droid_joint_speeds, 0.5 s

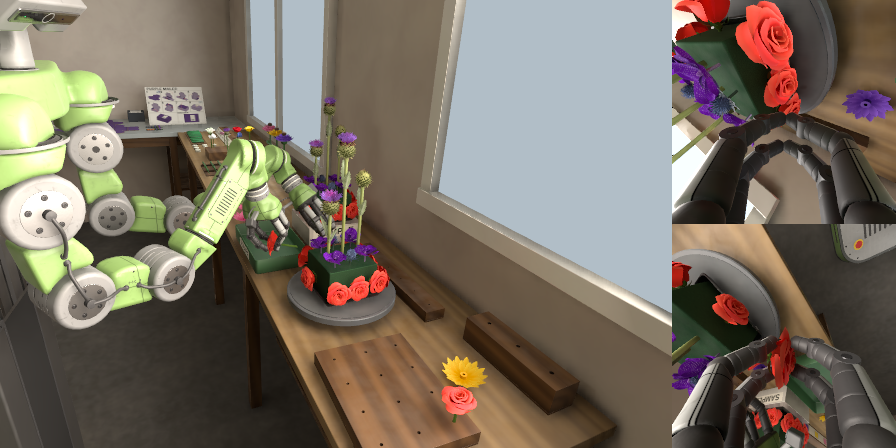R joints -40 10 55 70 72 -163 -45, 481 128 1031, 25 17 -95, -90 41 -16, 12, tips 19 -13 146, 18 14 146, -18 14 146, -18 -11 146. L joints 18 4 59 58 75 -113 -52, 651 224 1014, 54 -47 -70, 3 84 -54, 0, tips 18 8 146, 18 -5 146, -18 -7 146, -18 6 146. Torso joints 695. Base. Camera 355 -889 1530, 26 88 -40, 96 -26 4

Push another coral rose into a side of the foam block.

[-0.13, 0.33, -0.88, 0.26, -0.58, 0.26, -0.87, 1.00, 0.000, 0.005, -0.002, 0.000, -0.006, -0.004, 0.000, -0.008, -0.004, 0.000, 0.008, -0.004, 0.00, 0.00, 0.00, 0.00, 0.00, 0.00, 0.00, 1.00, 0.000, 0.000, 0.000, 0.000, 0.000, 0.000, 0.000, 0.000, 0.000, 0.000, 0.000, 0.000, 0.000, 0.000, 0.000, 0.000]
